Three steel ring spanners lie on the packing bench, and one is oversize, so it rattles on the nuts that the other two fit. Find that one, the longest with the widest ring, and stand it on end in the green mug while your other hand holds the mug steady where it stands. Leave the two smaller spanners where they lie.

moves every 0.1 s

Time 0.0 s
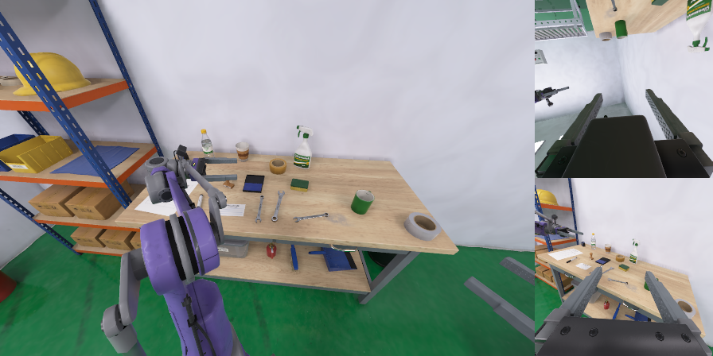C539 R590576283467515593594496533080e512560193 L474592376599507513487495599080e469562286

L500500500500500500466
R501503504498500501500 L503504501501499503500
R502507509496500502500 L506511503503497507500
R503512515494500503500 L511517506505496512500
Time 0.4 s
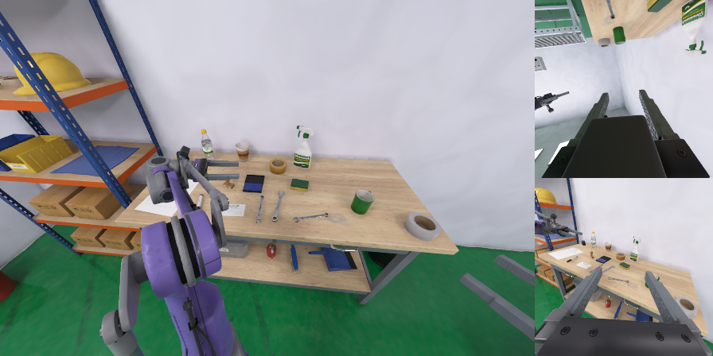C539 R591578286467518593594499534080e513560193 L476595377598513516485491598048e470561284

R503516520492500503500 L514521507506496515500
R504518523491500503500 L516523507506497517500
R504518524491500503500 L516524507507499518500
R504517524491500503500 L515522506508501518500
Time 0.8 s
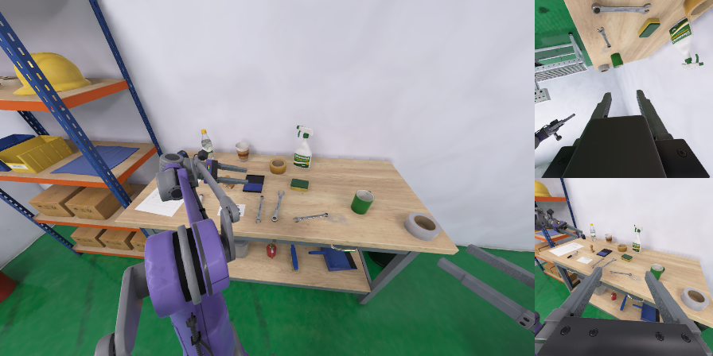C539 R592585296466528590594508534080e520559194 L483605380591535521487478597046e474560279

R504517524491501502500 L515521506508502517500
R504517523492501502500 L515520506508503517500
R504517523492501502500 L514519505508504517500
R505517524493502501500 L514519505508506516500
